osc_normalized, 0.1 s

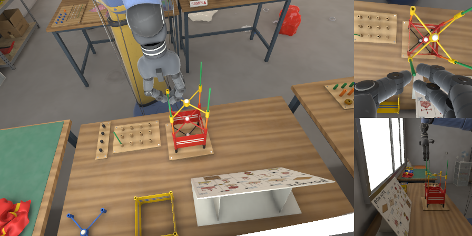R 761 -233 423, -3 10 -99, 42 91 8, 4, tips 0 -13 177, 15 15 178, -15 11 177. Base. Camera 1150 -404 869, -54 27 -80, 53 85 -7

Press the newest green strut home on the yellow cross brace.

[0.000, 0.005, 0.048, 0.000, 0.000, 0.000, 0.82, 0.000, 0.000, 0.000, 0.000, 0.000, 0.000, 0.000, 0.000, 0.000, 0.000, 0.000, 0.000]
